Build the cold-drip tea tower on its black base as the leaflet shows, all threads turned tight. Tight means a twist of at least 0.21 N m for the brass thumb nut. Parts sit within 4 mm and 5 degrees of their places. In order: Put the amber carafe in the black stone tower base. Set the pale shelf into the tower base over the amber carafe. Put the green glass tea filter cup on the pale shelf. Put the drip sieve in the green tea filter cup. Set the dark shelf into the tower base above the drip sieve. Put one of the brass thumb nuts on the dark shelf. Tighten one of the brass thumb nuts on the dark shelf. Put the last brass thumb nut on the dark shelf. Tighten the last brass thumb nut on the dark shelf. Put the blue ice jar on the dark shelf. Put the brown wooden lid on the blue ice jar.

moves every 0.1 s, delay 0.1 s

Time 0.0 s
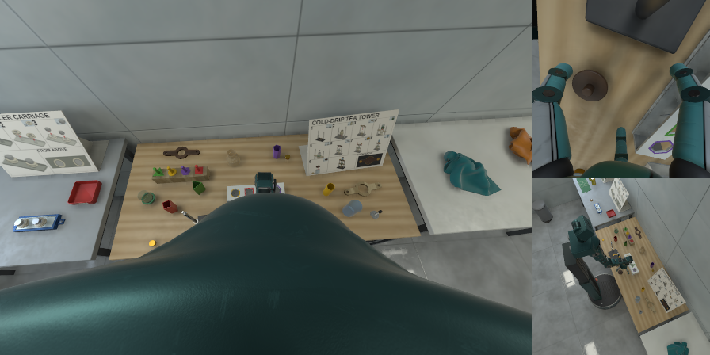C565 R496730312500600500506500600148t500416653i573542653m427542653e499645269

hold
R501498501501498500500t500506500i495497500m505497500
R502496502503494500500t500512500i490494500m510494500
R504494503505489500500t500511500i490494500m510494500
R506492505506486500500t500509500i491495500m509495500
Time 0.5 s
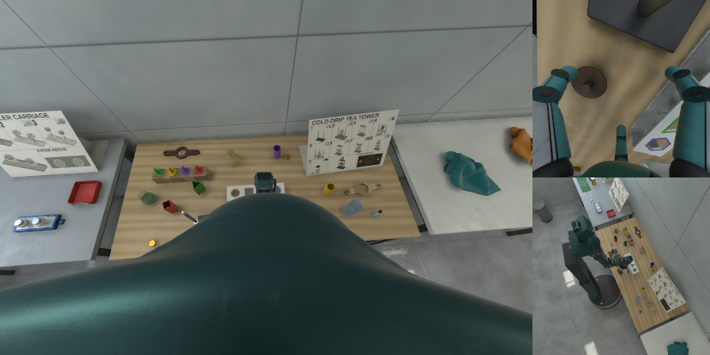C565 R497729312500600503500497600133t500425653i565537653m435537653e499646268

R507490506506485499500t500506500i491495500m509495500
R507488506506484499500t500505500i491495500m509495500
R508487506506483498500t500505500i491495500m509495500
R508487504505482498500t500507500i491495500m509495500
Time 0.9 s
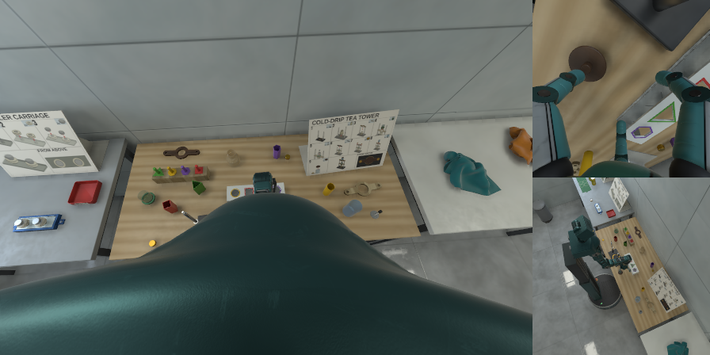C565 R500724315499599512477488597111t500434653i554531653m446531653e499647263

R509485504505482498500t500508500i490494500m510494500
R509485503504482497500t500508500i490494500m510494500
R510484503503482497500t500508500i490494500m510494500
R510483502501482496500t500508500i490494500m510494500
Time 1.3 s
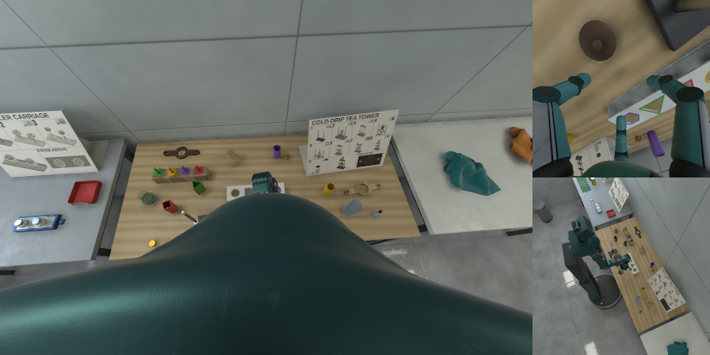C565 R504718317498598517452484586087t500443653i542525653m458525653e499647258

R510482502500483496500t500508500i495497500m505497500
R510482501499482496500t500510500i496498500m504498500
R511483501498482496500
R511483502498482496500t500508498i487493496m513493496
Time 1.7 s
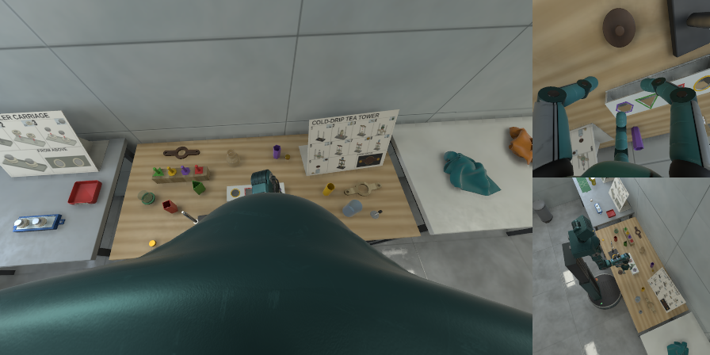C565 R508710318499599517430487571068t500454653i535520653m465520653e500647255

R509483502496483496500t500502500i499499500m501499500
R507484501495483496500t500504499i497498499m503498499
R506486501493483497500t500502500i505503501m495503501
R504489501492484498500t500502500
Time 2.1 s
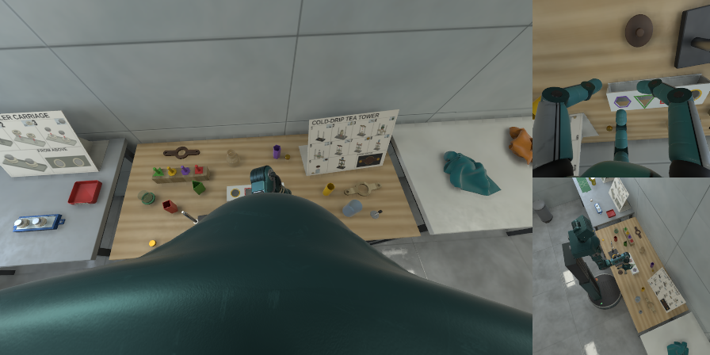C565 R512703318500599510414495551057t500460652i530517652m470517652e500647255

R502492503493484499500
R501494506494483500500
R501496509496482500500
R500499512499483500500
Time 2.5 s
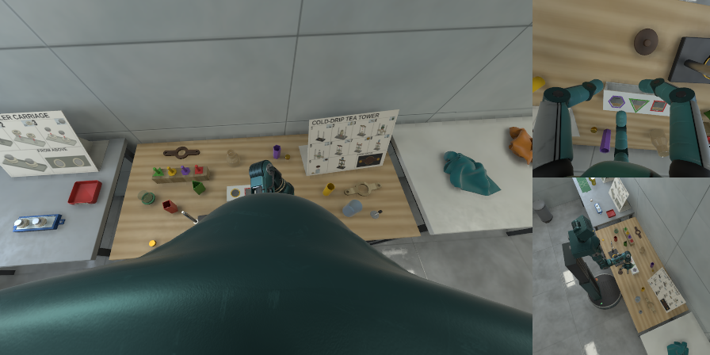C565 R513700320500600500404500529061t500461652i533519652m467519652e499647258

R500500513500485500500
R500500511500487500500
R500500508501492500500
R500500503501497500500
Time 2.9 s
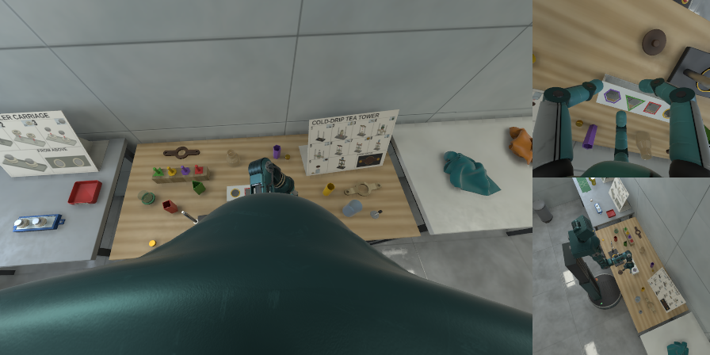C565 R513700324500600499400500508061t500461652i533519652m467519652e499647260

hold
hold
hold
B503500505
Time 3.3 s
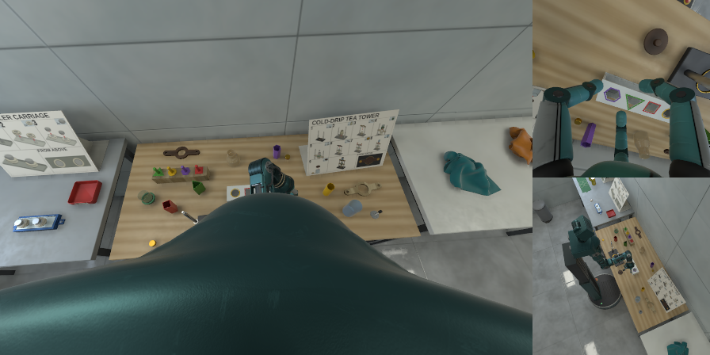C565 R513700325500600500400500507061t500461652i533519652m467519652e499647260

B511500519
R499501501 B522501538
B532502554
B537502562
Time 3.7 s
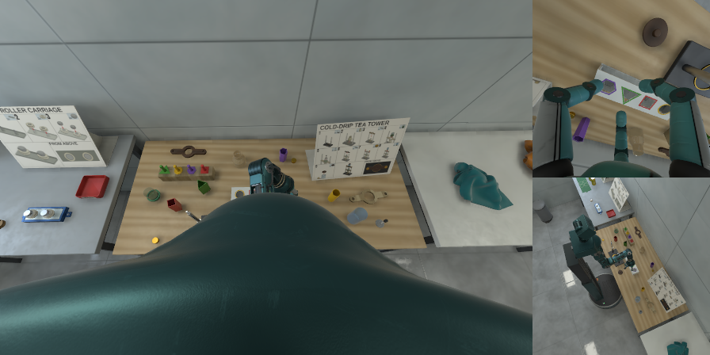C564 R512700326500600501400500507061t500461652i533519652m467519652e499647260

R499501504 B538502563
B536502559
B530501549
B520501533
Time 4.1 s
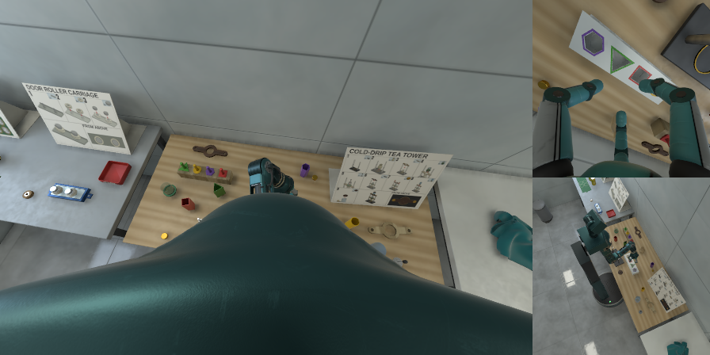C565 R512700324500600500400500507061t500461652i533519652m467519652e499647257

B508500515
R501499497
hold
hold
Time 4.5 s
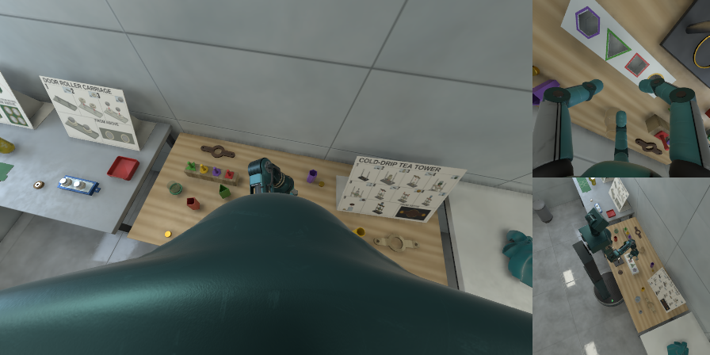C565 R513700324500600500400500507061t500461652i533519652m467519652e499647260

hold
hold
R498498509500496500500
R497495516500492500500
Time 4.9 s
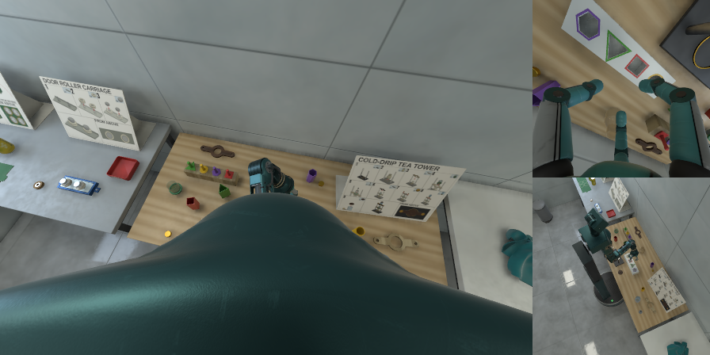C565 R513700325500600500400500507061t500461652i533519652m467519652e499647260

R496493522500488500500
R494493527500486500500
R492494532500484500500
R491496536500483500500
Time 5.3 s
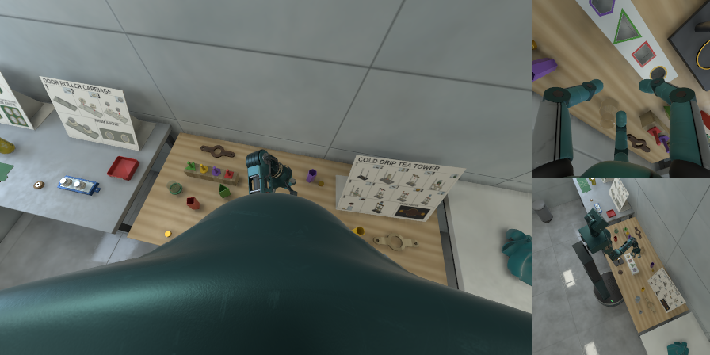C565 R510697335500600500401500489061t500461652i533519652m467519652e498646267

R490498538500482500500
R488500538500483500500
R487502538501483500500
R487504539501483500500
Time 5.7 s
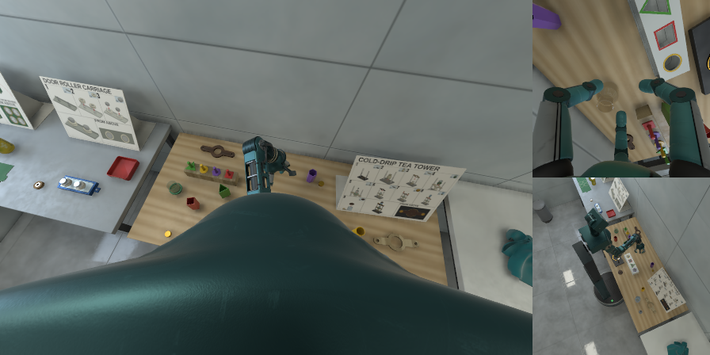C565 R506697351500600499407500464061t500461652i533519652m467519652e497643278

R487507537501484500500
R487509534501486500500
R489510527501489500500
R491508521501492501500
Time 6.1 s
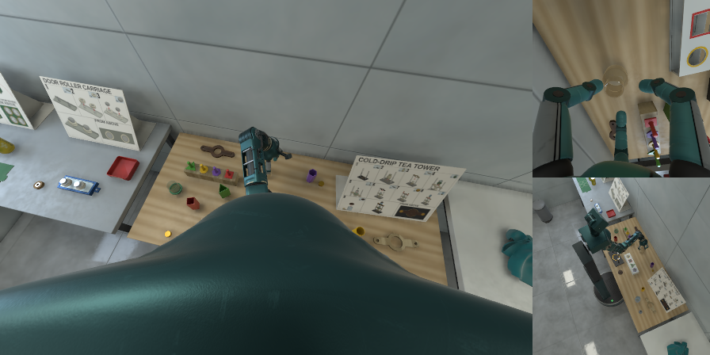C565 R501700366500600499417500444061t500461652i533519652m467519652e495637290

R495505511501495501500
R498502504
hold
R500500500500500500500
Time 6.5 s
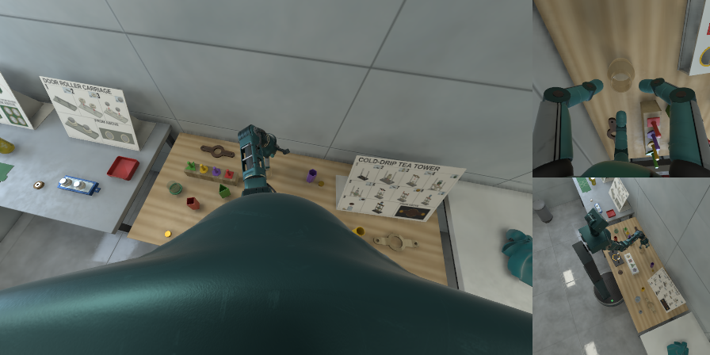C565 R499702370500600500421500439061t500461652i533519652m467519652e494634295

hold
hold
R499509501
R498519501
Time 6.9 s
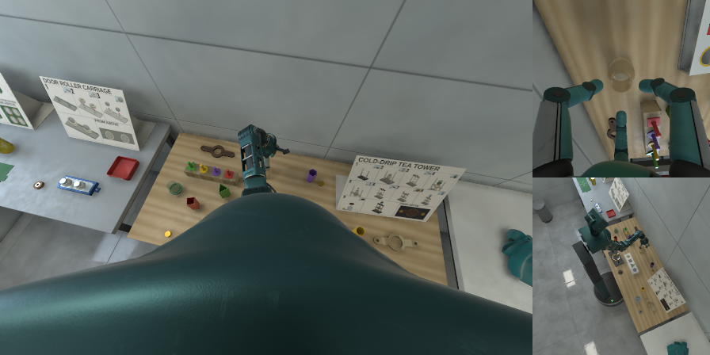C565 R499702370500600500421500439061t500461652i533519652m467519652e494634295

R498525501
R499525501
R499522500
R500518500
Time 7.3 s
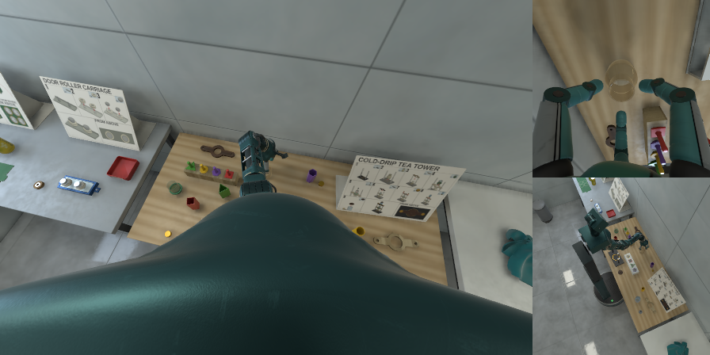C565 R498712371500600499421499439061t500461652i533519652m467519652e493632299

R500514500
R500511500
R500506500
R500503500
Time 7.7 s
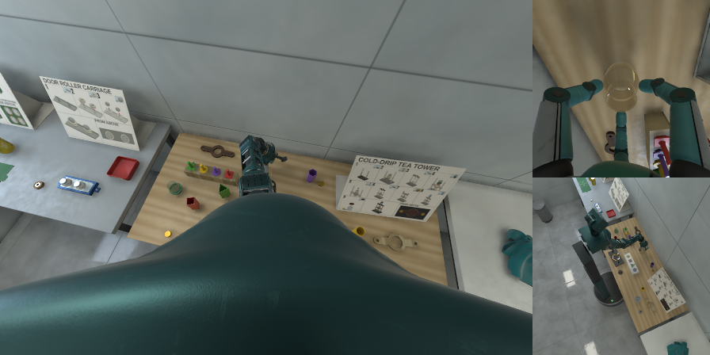C565 R498718371500600500421499439061t500461652i533519652m467519652e492629303

hold
hold
hold
Rt500504500i496498500m504498500
hold
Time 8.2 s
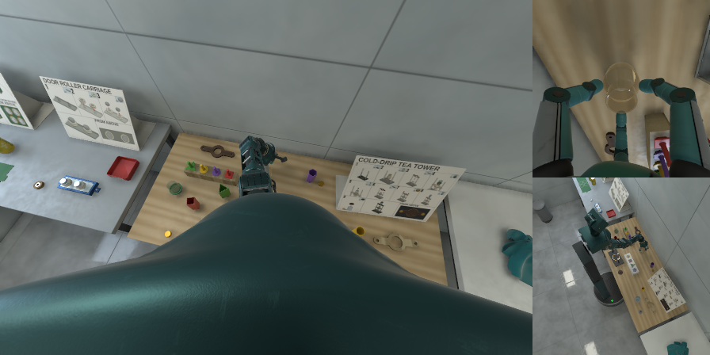C565 R498718371500600500421500439061t500461652i533519652m467519652e492628303

Rt500504500i496498500m504498500
Rt500504500i496498500m504498500
Rt500504500i496498500m504498500
Rt500504500i496498500m504498500
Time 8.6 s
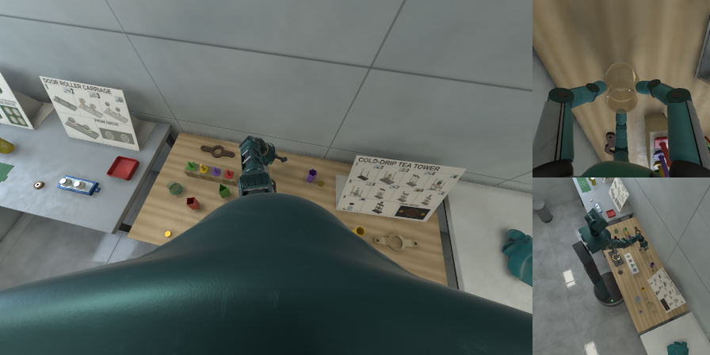C565 R498718371500600500421500439049t500467652i528516652m472516652e492628303

Rt500504500i496498500m504498500
Rt500504500i496498500m504498500
Rt500501500i501500500m504498500
Rt500503499i495497498m504498498
Rt500509497i487493495m512493495
Rt500516494i480488491m518489491
Rt500516494i480488491m519489491
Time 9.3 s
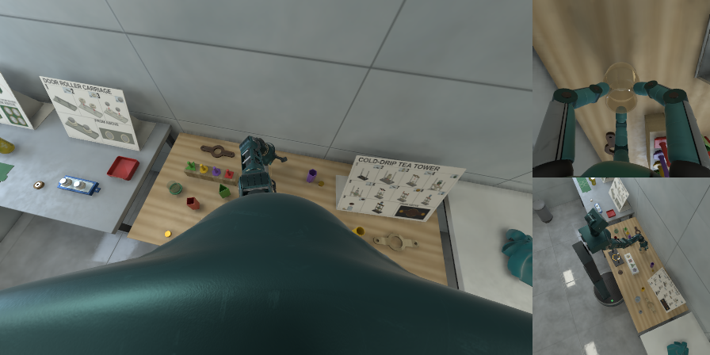C565 R498719371500600500421500439040t500471652i525514652m476514652e492628303

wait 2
R500492500
R500484500
R500477500
R499471500500498500500
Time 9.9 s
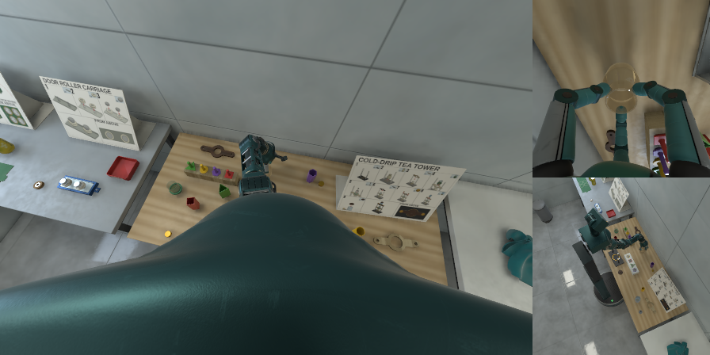C565 R498715371500600500421500439039t500472652i524514652m476514652e493630300

R495465499500493500500
R490460499500489500500
R482461500500486500500
R474463501500484500500
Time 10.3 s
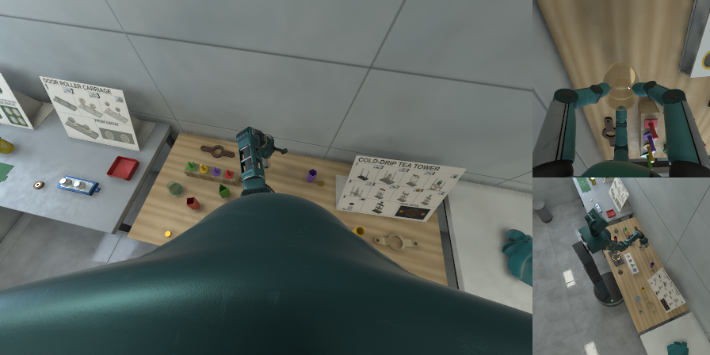C565 R496701370500600500426500432039t500472652i524514652m476514652e493635294

R472468500499483500500
R473472501500484500500
R477477501500487500500
R482482500500490500500
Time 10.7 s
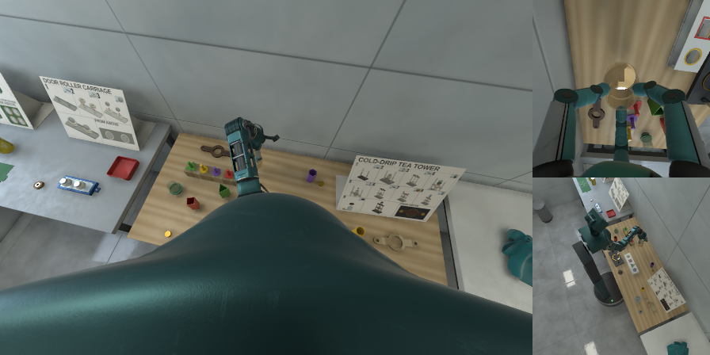C565 R485687371500600500444500417039t500472652i524514652m476514652e490636292

R490489500
hold
R500500500
hold
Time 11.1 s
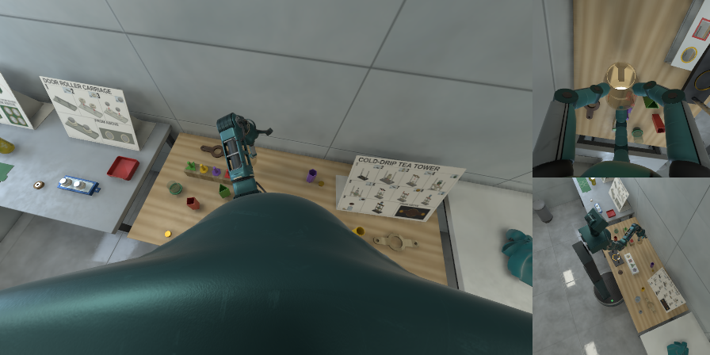C565 R480682371500600500452501412039t500472652i524514652m476514652e488635292

hold
hold
B497500498
B489500492
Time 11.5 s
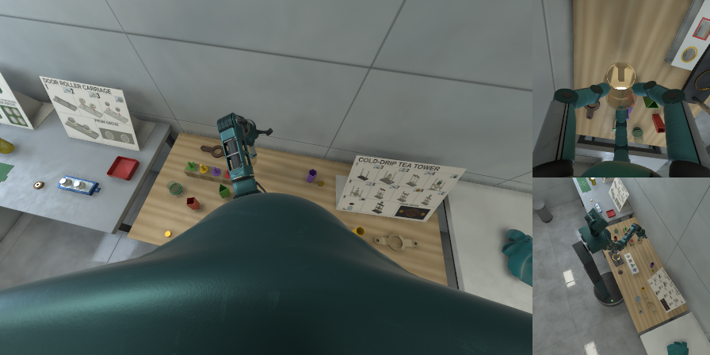C565 R480683371500600500452500412039t500472652i524514652m476514652e488635292

R500499499500499500500 B477500482
B465501472
R501496495 B454502463
B446502458
